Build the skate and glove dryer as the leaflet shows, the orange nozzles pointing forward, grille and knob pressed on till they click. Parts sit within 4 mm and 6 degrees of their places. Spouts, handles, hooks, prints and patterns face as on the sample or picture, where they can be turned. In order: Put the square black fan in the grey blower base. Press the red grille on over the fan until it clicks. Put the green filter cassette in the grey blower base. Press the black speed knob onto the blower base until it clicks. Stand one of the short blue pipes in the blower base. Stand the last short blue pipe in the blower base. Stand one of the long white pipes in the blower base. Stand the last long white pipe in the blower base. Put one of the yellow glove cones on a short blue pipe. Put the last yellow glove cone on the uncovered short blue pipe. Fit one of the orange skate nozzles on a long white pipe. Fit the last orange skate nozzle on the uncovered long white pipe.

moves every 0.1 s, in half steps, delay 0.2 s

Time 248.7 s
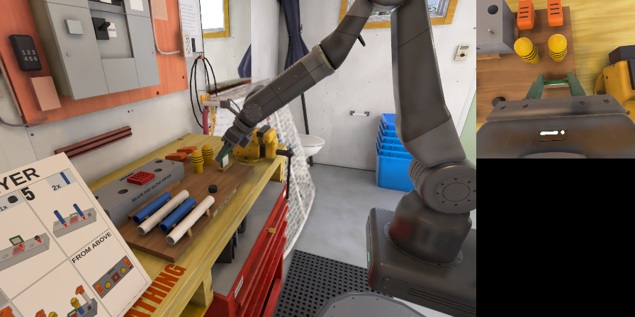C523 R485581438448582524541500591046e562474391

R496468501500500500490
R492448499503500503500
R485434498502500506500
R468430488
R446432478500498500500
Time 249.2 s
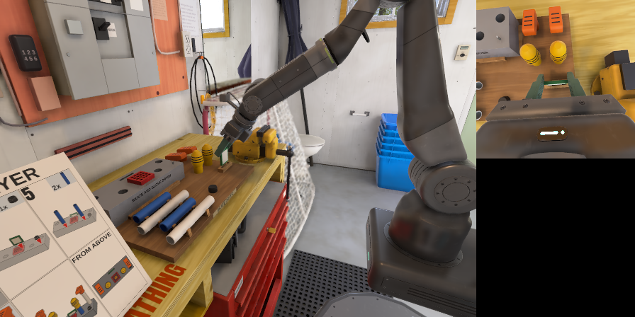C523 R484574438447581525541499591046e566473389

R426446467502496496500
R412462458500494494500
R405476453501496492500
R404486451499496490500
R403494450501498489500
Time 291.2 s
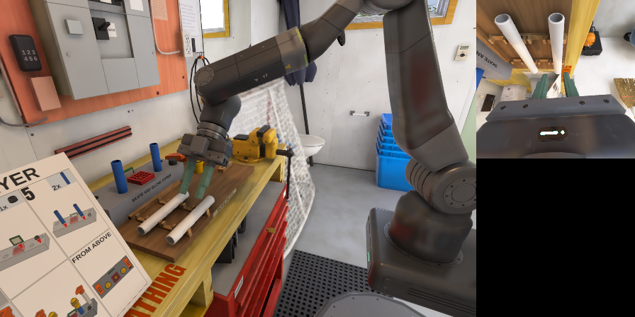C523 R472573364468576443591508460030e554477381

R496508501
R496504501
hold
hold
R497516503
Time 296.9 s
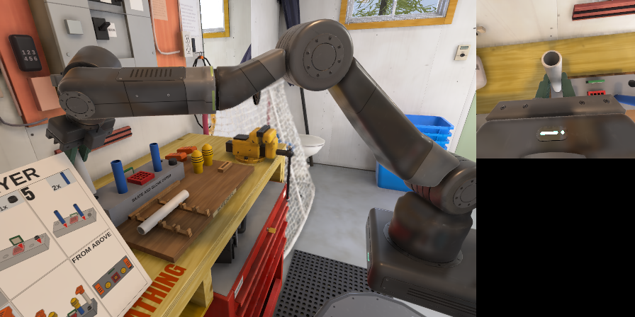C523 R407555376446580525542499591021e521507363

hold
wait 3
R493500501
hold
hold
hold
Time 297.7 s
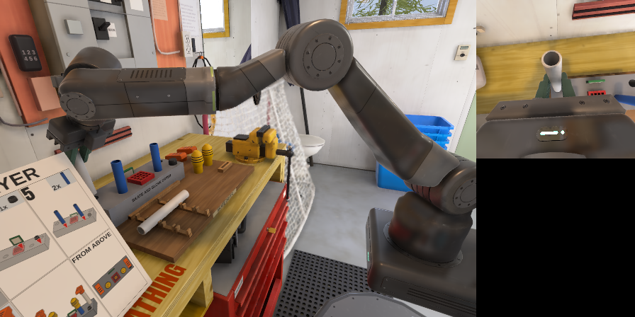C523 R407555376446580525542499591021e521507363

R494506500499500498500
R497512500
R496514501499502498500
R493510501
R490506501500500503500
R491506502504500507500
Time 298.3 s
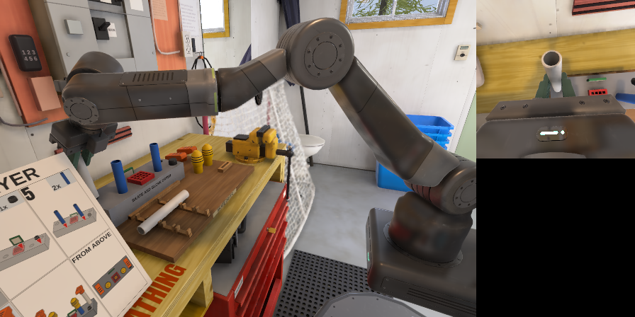C523 R408558376447581525542500591021e521507363

R497510500509500516500
R503514497511500525500
R506520498510500520500
R503528497505500512500
R500532500502500506500
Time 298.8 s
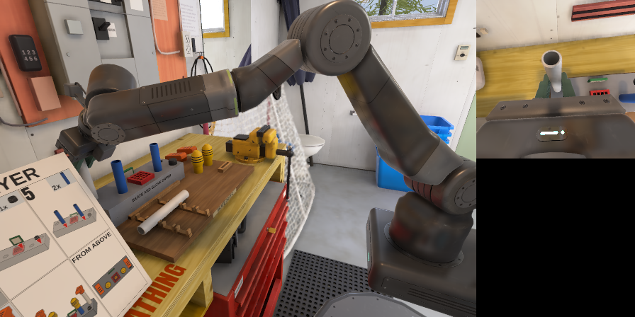C523 R410558375436571529542500591021e526501362

R497534500503500503500
R496532501
R493530504
R493530504
R493528504
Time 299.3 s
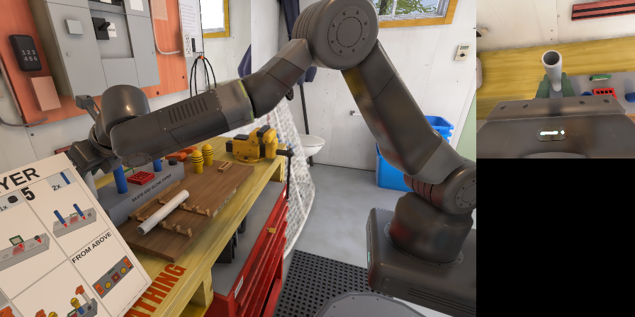C523 R411563375432566531542500591021e528499362

R493522504
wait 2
R493514504
R493510504500502497513
R493508504
hold
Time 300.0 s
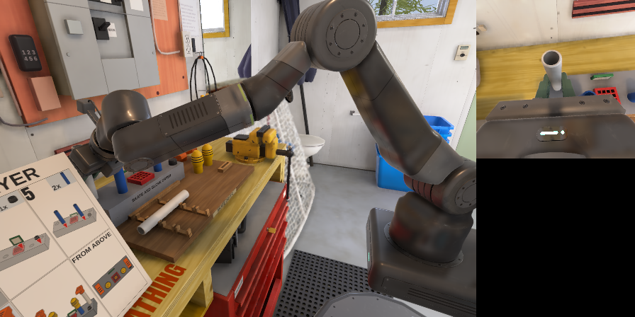C523 R411565375432566532542500591021e527500362

hold
R493500501499500498500
hold
R496496501
R506488498
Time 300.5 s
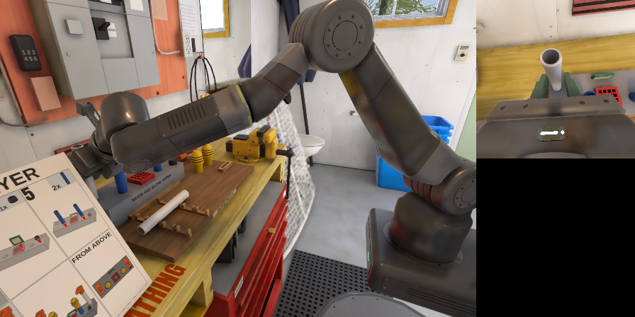C523 R411566375433567531542500591034e527500362

R519476491497502500500
R529470485489506499500
R534470484477512499496
R529476488472516498500
R525482492469518498500
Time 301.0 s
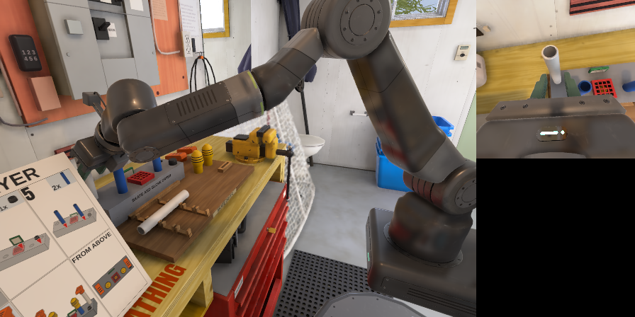C523 R416560372434569529545505589034e531495361

R523488493468520497500
R526488493466520495500
R527490495466518495500
R529492496468518494500
R529496496468518494500
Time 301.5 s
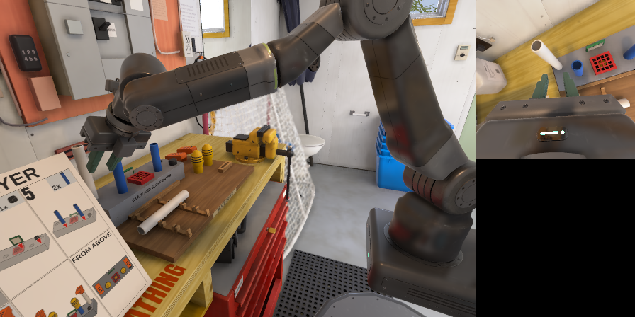C523 R425556369439577518559529575030e538489362

R527498497466518492500
R528502502468518491500
R528506505469518490500
R527508503469518490500
R525510504468518488500
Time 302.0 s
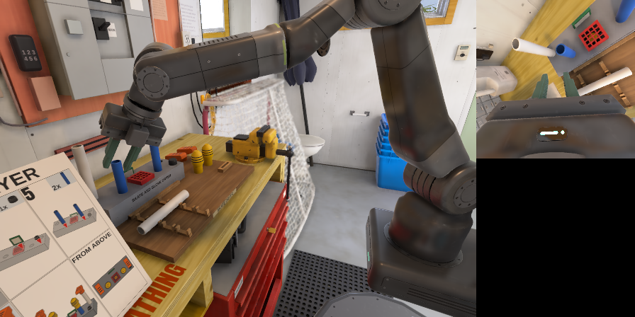C523 R434555369446584504573544552030e544484366

R525512507468518488500
R524512506468518488500
R524514506468518488500
R522516507470518487500
R521518508470518487500
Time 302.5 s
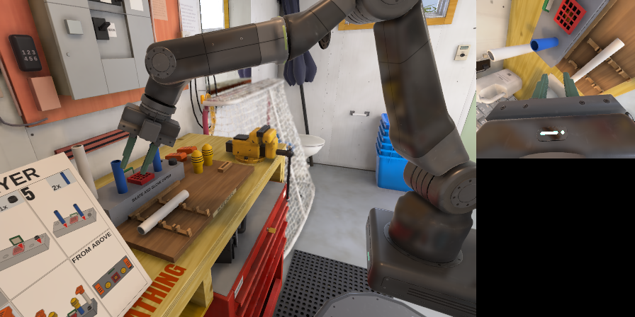C523 R442558370454588486584548525030e547482370

R518518505470518487500
R517518507470518487500
R517518507470518487500
R517518507470516487500
R515520505468516485500
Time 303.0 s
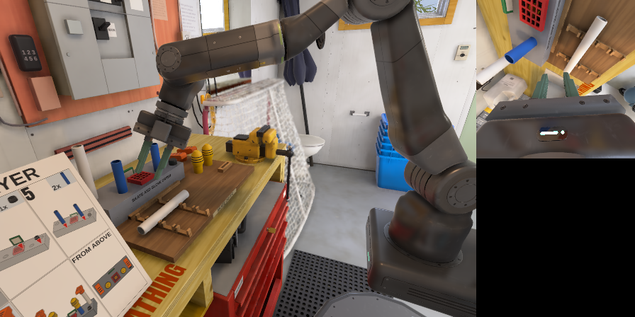C523 R449563371460586469591541496030e547481376

R514522504468516485500
R511522504470516487500
R508522503470516487500
R505522503468516485500
R503526503470514487500
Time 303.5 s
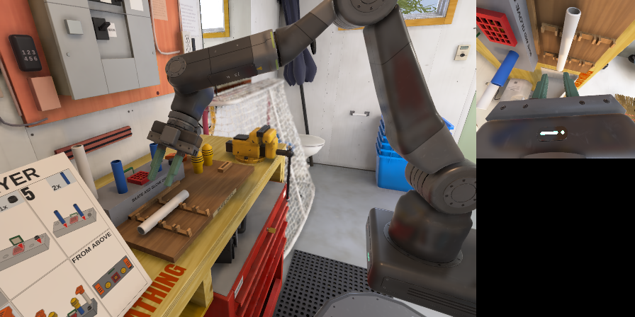C523 R454569372465578448593522470030e545484383

R501528502472512487500
R498528501482508489500
R496522501492504494500
R496514501
R496510501
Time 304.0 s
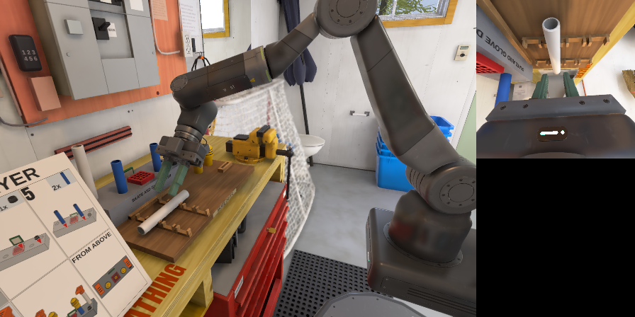C523 R455575372467570437591506459030e540487387

hold
hold
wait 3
R493500501
hold
hold
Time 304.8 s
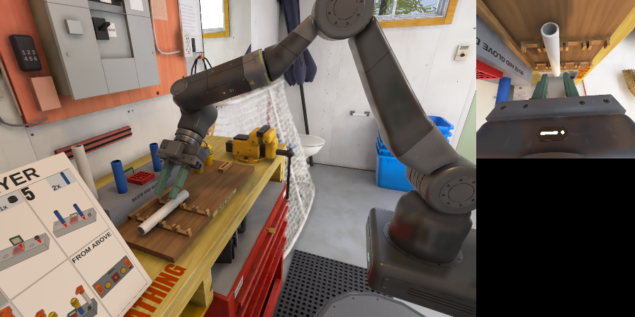C523 R455577372467570437591506459030e539488388

hold
R495516504
R495532504
R494542502
R494544502
R494536502
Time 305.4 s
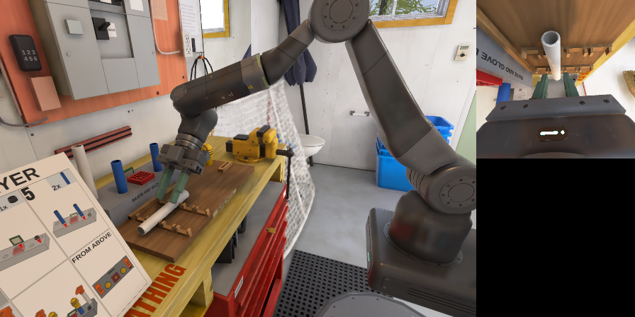C523 R455581372467570437591506459030e538489388

R494524502
hold
hold
R496502501500500500470
hold
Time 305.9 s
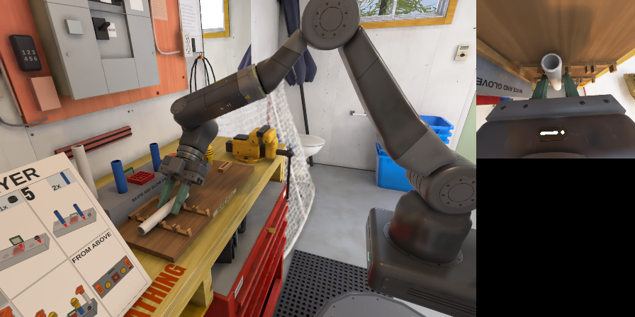C523 R455587373467570437591506459030e535493389

hold
hold
hold
hold
R494498502
R494484502
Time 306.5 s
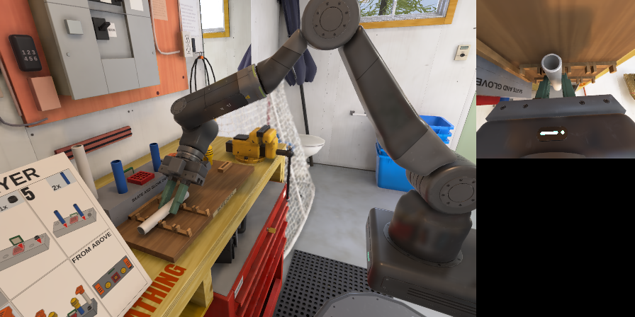C523 R455588373467570437591506459021e535493389

R494468502500498500500
R494450505504496505500
R491438508511494509500
R491438514519488515500
R489446518526484517500
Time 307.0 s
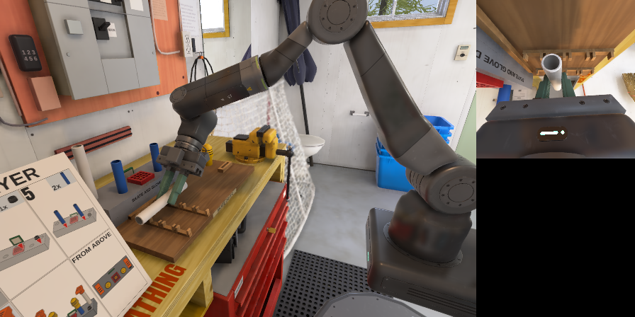C523 R454579373467571438591509461021e537490388

R486452523529484517500
R484452527530484516500
R482454531530484516500
R481456536532484515500
R478456538530484513500
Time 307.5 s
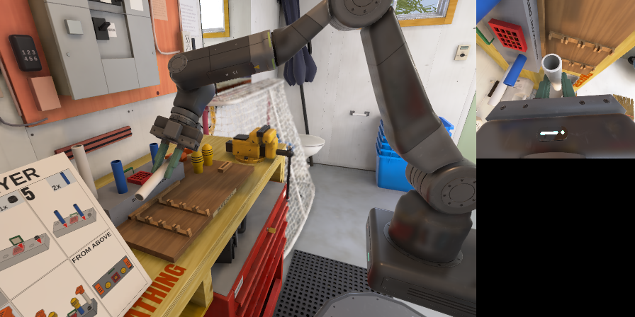C523 R452565379463579452593531479021e545484385

R478456541532486512500
R477458544533486513500
R476460545533486513500
R476460548533488511500
R473460551535488509500
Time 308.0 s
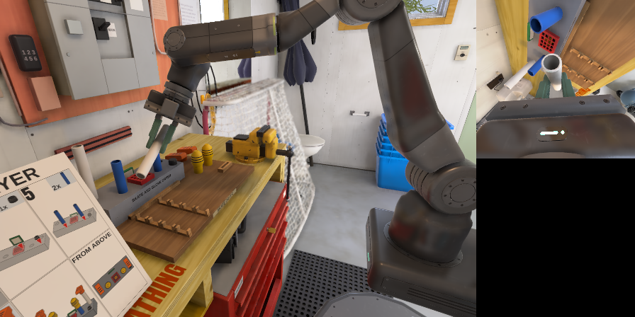C523 R448553390458586471589545504021e548481383

R473460554535488509500
R473462554535488506500
R472462556535490506500
R471464558537490505500
R469468562538490504500
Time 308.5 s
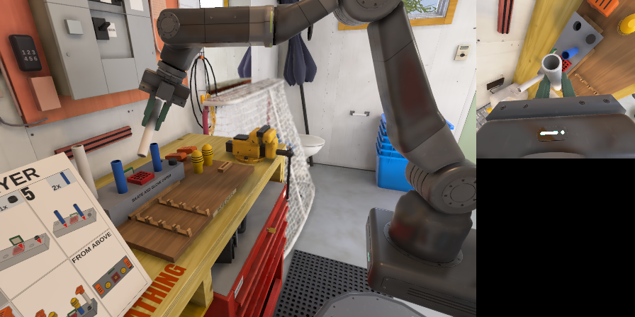C523 R441541405452588497583546532021e547482383

R469472565537490502500
R469484567536492498500
R469498567536492495500
R471518558535492491500
R477536547532490485500
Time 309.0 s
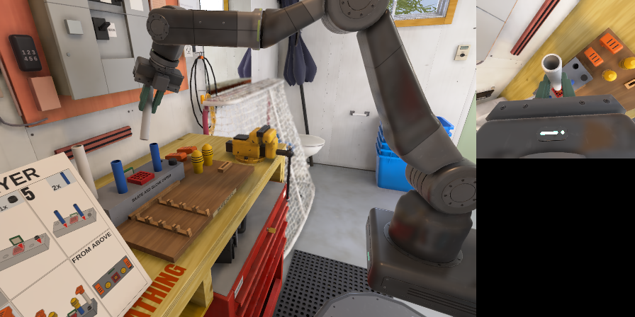C523 R436536421451585520579534551021e543485384

R484548533531490481500
R489554523528490481500
R493554514520490483500
R495550510509494486500
R494536505503498492500
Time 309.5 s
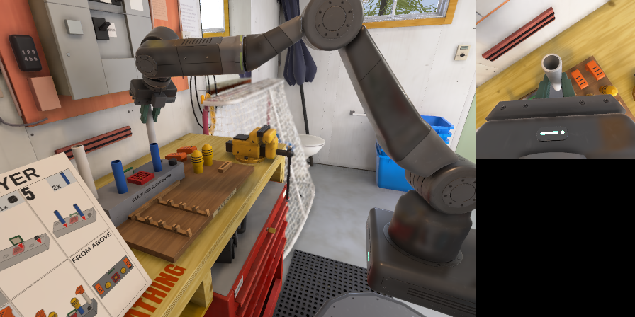C523 R432547430461583539576505565021e534493384

R494524502
R493512501
R494504502
R494502502
hold
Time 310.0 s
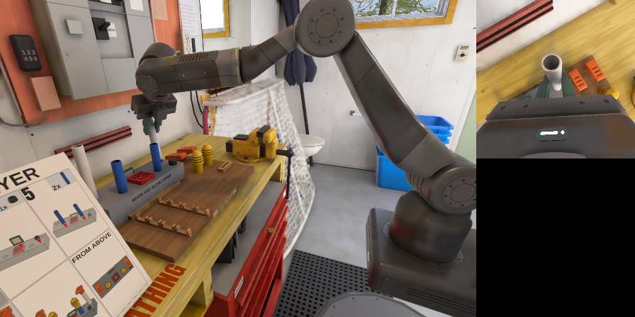C523 R432555431464584541575500566021e531496384

hold
R493506501
R493512498502500499500
R493514498
R493510501
R493506504503500503500
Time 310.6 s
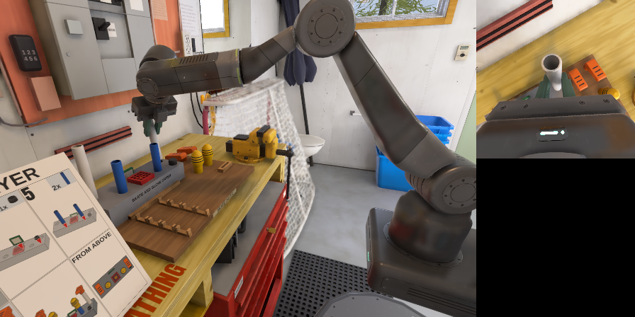C523 R433556430464584541575500566021e530496384

R493504504507500508500
R499504498513500512500
R502510493519502515500
R503518492518500514500
R500526494511500509500
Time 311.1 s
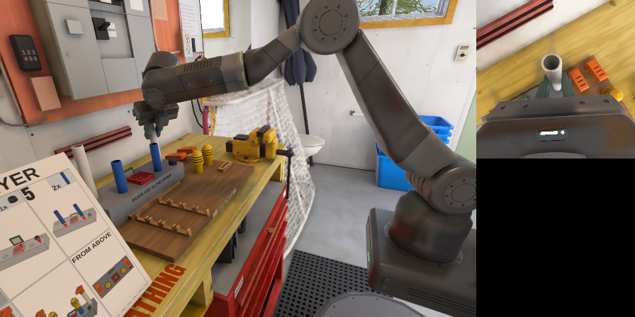C523 R433558430460580545575500566021e532494383

R499532498507500505500
R497534500504500502500
R496532501
R494530502
R493528504
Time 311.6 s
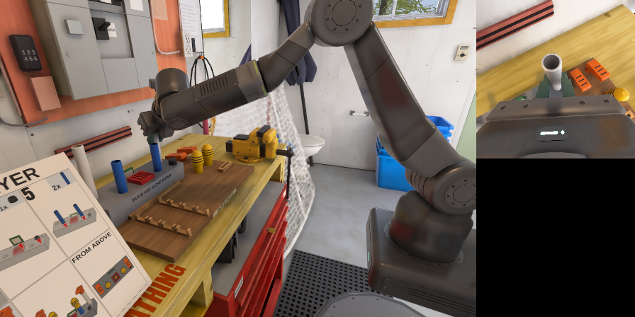C523 R435561427453570554575500566021e535491381

R493528504
hold
hold
R493512504
R493508504499500498513
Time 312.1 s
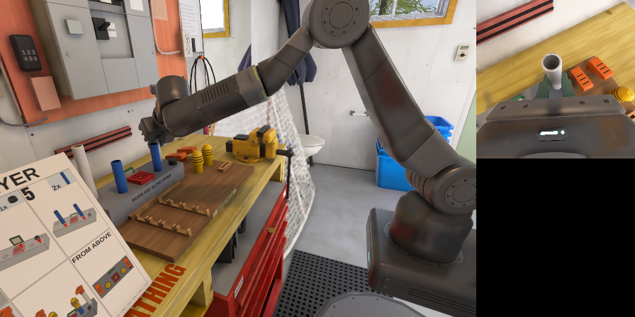C523 R435564427453570554575500566021e534492381

R494506502
hold
hold
R496498501
R503488495
R511476485500500500515
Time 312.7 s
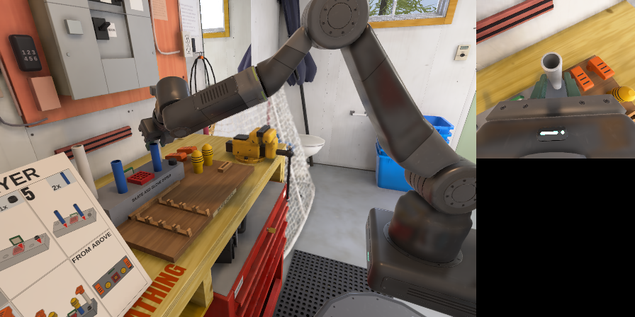C523 R435565427453570553575500566034e534492381

R528462478502500506500
R544456477503498513500
R562460486505496517500
R574472493502496517500
R581496498
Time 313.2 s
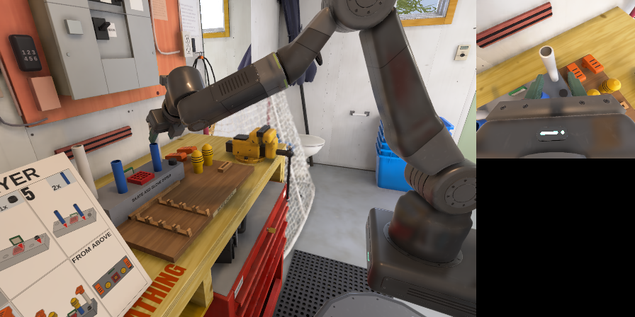C523 R446556422447565555574504567049e547482379

R582520500497498500500
R578544501496500490500
R569558503497502484500
R548560509498504483500
R525550513498504486500
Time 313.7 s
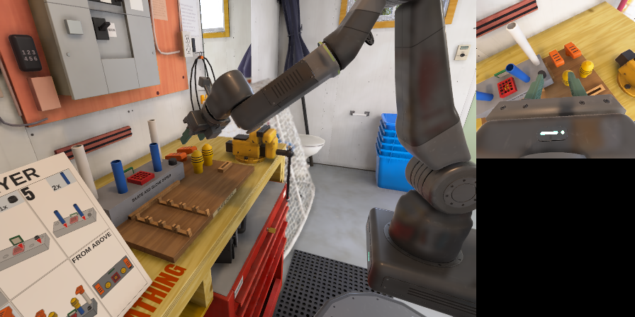C523 R468562422447566553573504568049e561474380

R506536513498502491500
R495522512499502496500
R491512508
R491506505
hold
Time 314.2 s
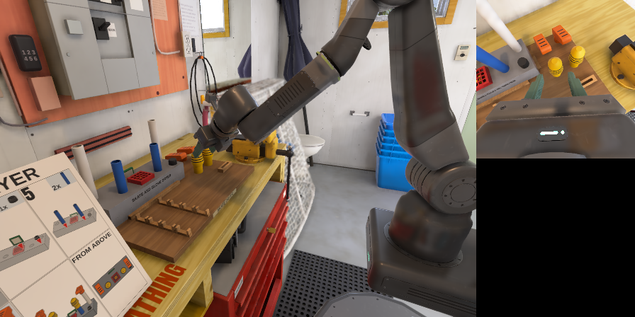C523 R472571425453570553575500566049e557476382

hold
hold
R488508508
R480520517
R471536528
R465544533
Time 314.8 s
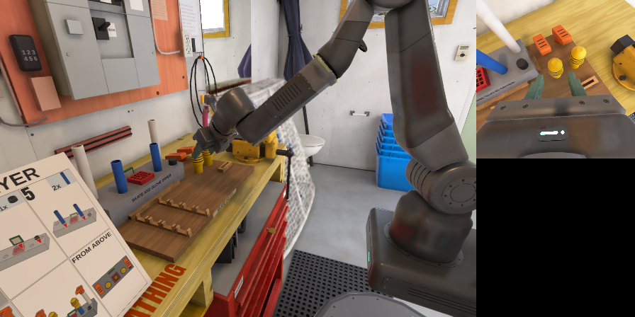C523 R470573426453570553575500566049e556477382

R467538532
R474528525
R480518517
R485512510
R490506506
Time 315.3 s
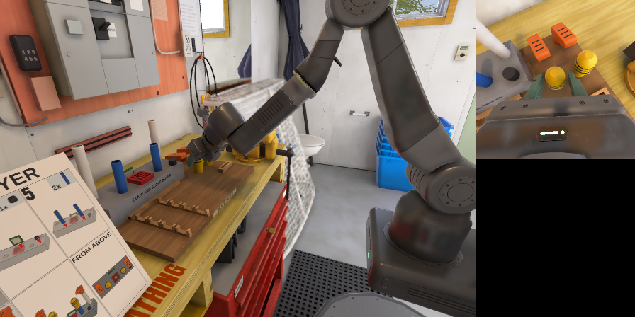C523 R464582433453570553575500566049e546483388

hold
hold
R496498501499500498460
R496498501499500498460
R494498502500500500460
hold
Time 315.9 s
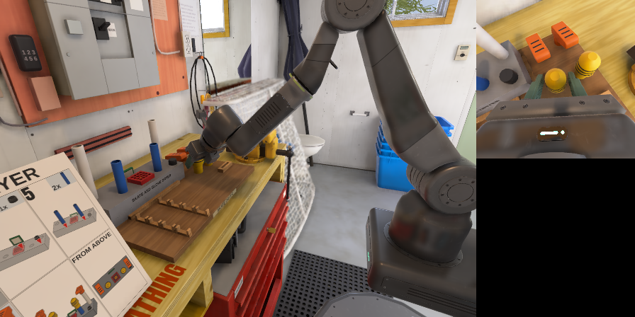C523 R463584434453571553575500566049e544485389

R494500502500500500490
R494500502502500499490
R494498502502500499490
R494486502
R494470502
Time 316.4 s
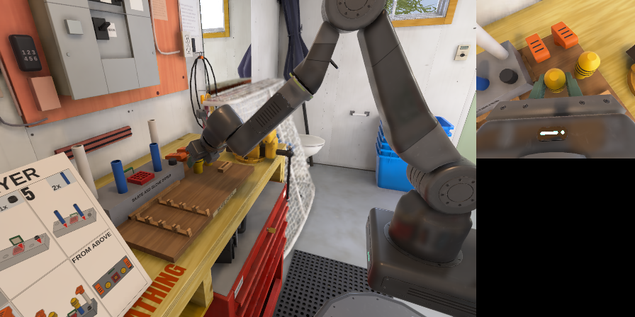C523 R463583434453570554575499566038e544485389

R493452501498500501500
R490438498500500503500
R484420488504498505500
R475410477507494505500
R463412461505492503500
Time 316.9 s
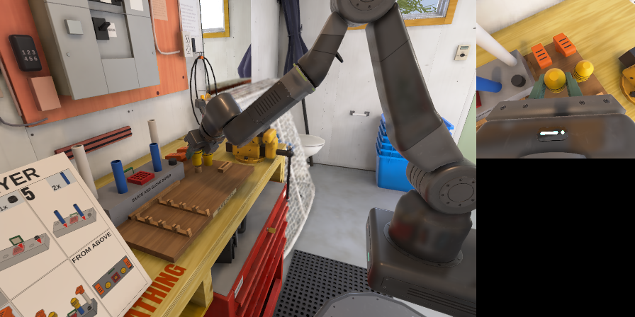C523 R463574434452570553575500566038e549481386

R451422447503490503500
R443434435502486499500
R439442431500484497500
R437452425499484498500
R434460422497482497500
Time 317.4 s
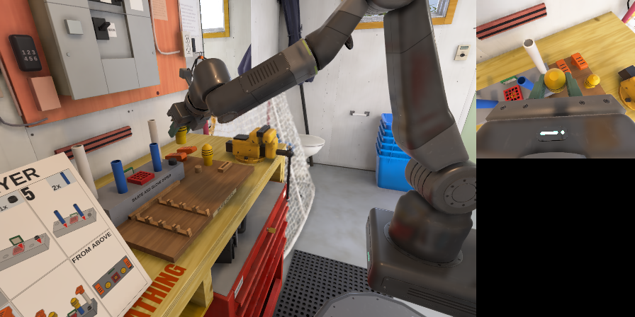C523 R452551420445567551567499574038e554477378

R433466421496482495500
R431470419496480495500
R433474418495478494500
R436482421495480494500
R443496433495482494500
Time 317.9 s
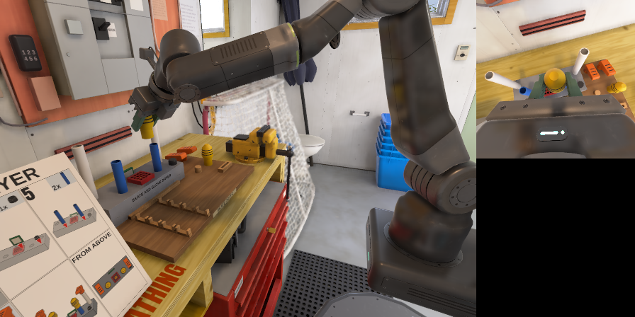C523 R435541398440570539554499584038e547481371

R454510447495486494500
R469524468498490494500
R481532482499494496500
R488526492499498496500
R493518498
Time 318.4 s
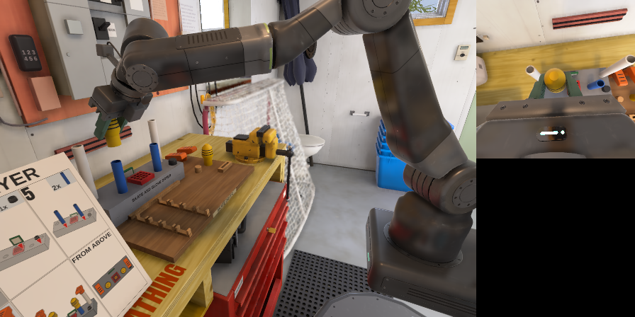C523 R424542384440574528542500591038e540487367

R496512501
R496508501
hold
R494500502
hold
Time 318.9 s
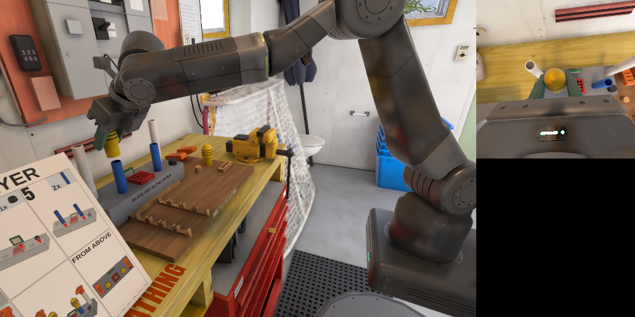C523 R424547382441576527542500591038e538488366

hold
R494508502
R493516504501500502500
R493518504
R494514502
R498510501
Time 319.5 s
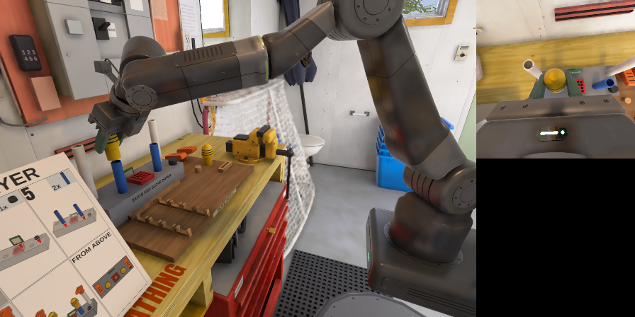C523 R423549383440575528542499591038e538489366

R502506499501500504500
R500504500504500507500
R497508500504500510500
R493514501
R493518501501500502500
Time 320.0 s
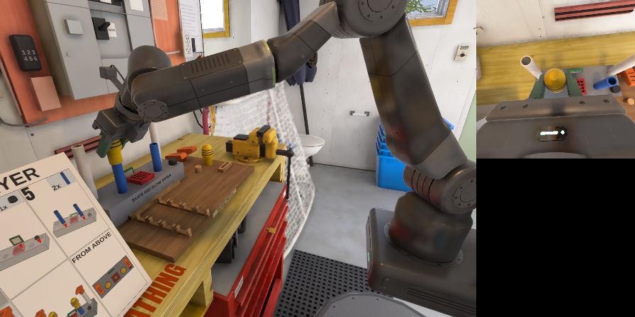C523 R424552383436571529542500591038e539487366

R494518502
R494518502
R493516504
R493516504
R493514504
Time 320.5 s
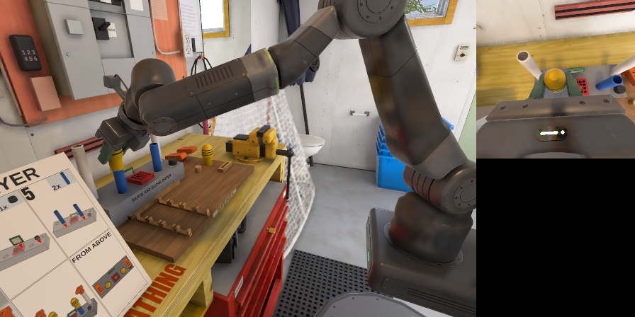C523 R424556383435570530541500591038e538488366

R493516504
hold
R493518504
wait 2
R493512504
R493506504500500497515
hold
